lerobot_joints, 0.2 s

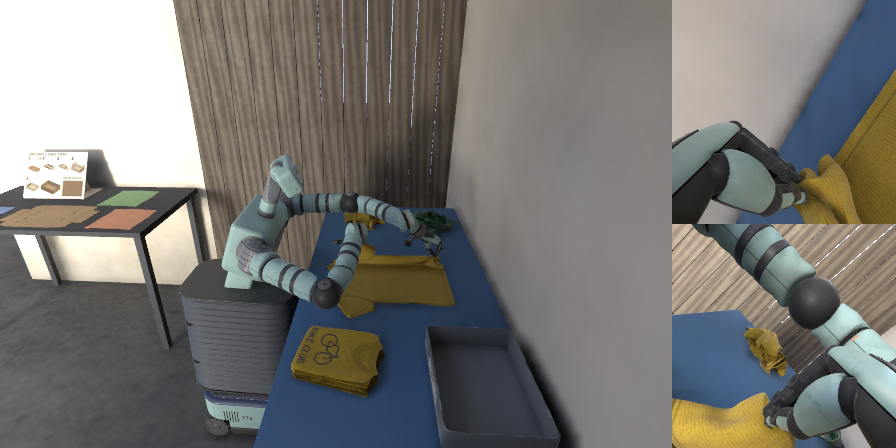R joints 90 54 -51 116 114 -50 0, 475 45 124, 3 44 -90, 1 90 44, 0, tips 11 34 105, 17 35 103, 3 40 106. L joints 114 27 -80 49 76 -76 70, 791 51 73, 18 22 -96, -98 7 -17, 0, tips 14 -31 105, 18 -42 106, 4 -40 104. Torso joints 95. Base. Camera 541 -1346 848, -10 90 -42, 100 10 -2
{"right_j1.pos": 89.9, "right_j2.pos": 54.1, "right_j3.pos": -50.8, "right_j4.pos": 115.6, "right_j5.pos": 114.2, "right_j6.pos": -49.9, "right_j7.pos": -0.1, "right_grip.pos": 0, "right_thumb_x.pos": 11.1, "right_thumb_y.pos": 33.7, "right_thumb_z.pos": 104.5, "right_index_x.pos": 17.1, "right_index_y.pos": 35.2, "right_index_z.pos": 102.9, "right_middle_x.pos": 2.8, "right_middle_y.pos": 40.3, "right_middle_z.pos": 106.1, "left_j1.pos": 113.9, "left_j2.pos": 27.1, "left_j3.pos": -80.2, "left_j4.pos": 48.8, "left_j5.pos": 75.8, "left_j6.pos": -76.3, "left_j7.pos": 70.3, "left_grip.pos": 0, "left_thumb_x.pos": 13.5, "left_thumb_y.pos": -31.4, "left_thumb_z.pos": 105.1, "left_index_x.pos": 18.4, "left_index_y.pos": -42.3, "left_index_z.pos": 105.6, "left_middle_x.pos": 4.1, "left_middle_y.pos": -39.8, "left_middle_z.pos": 104.5, "t1.pos": 94.9, "forward.pos": 0.0, "left.pos": 0.0, "turn_left.pos": 0.0}

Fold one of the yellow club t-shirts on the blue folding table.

{"right_j1.pos": 99.2, "right_j2.pos": 59.2, "right_j3.pos": -63.3, "right_j4.pos": 115.9, "right_j5.pos": 119.8, "right_j6.pos": -38.8, "right_j7.pos": -7.7, "right_grip.pos": 0, "right_thumb_x.pos": 17.7, "right_thumb_y.pos": 69.8, "right_thumb_z.pos": 81.7, "right_index_x.pos": 14.7, "right_index_y.pos": 16.2, "right_index_z.pos": 90.5, "right_middle_x.pos": 5.2, "right_middle_y.pos": 25.1, "right_middle_z.pos": 96.6, "left_j1.pos": 113.9, "left_j2.pos": 27.1, "left_j3.pos": -80.2, "left_j4.pos": 48.7, "left_j5.pos": 75.8, "left_j6.pos": -76.2, "left_j7.pos": 70.3, "left_grip.pos": 0, "left_thumb_x.pos": 18.0, "left_thumb_y.pos": -69.6, "left_thumb_z.pos": 82.4, "left_index_x.pos": 14.0, "left_index_y.pos": -15.8, "left_index_z.pos": 89.7, "left_middle_x.pos": 4.1, "left_middle_y.pos": -28.6, "left_middle_z.pos": 97.3, "t1.pos": 95.1, "forward.pos": 0.0, "left.pos": 0.0, "turn_left.pos": 0.0}
